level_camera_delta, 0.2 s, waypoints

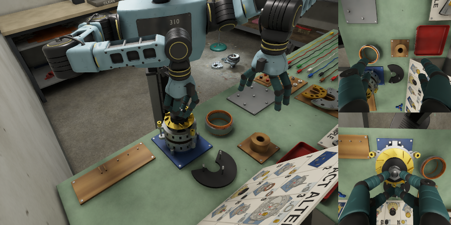R 3 446 519, 0 100 0, 79 0 61, 16, tips 19 -16 130, 19 17 131, -19 4 126, -19 -4 126. L 238 393 516, 0 100 0, 58 0 -81, 108, tips 19 62 131, 19 -62 132, -19 -62 132, -19 62 131. Base. Camera 611, -6 65 76, 100 9 0

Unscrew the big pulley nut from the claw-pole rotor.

R504499505499462501485t500536476i500450454m500463465r500537465 L500500500500500500501t500500500i500500500m500500500r500500500 B500500500
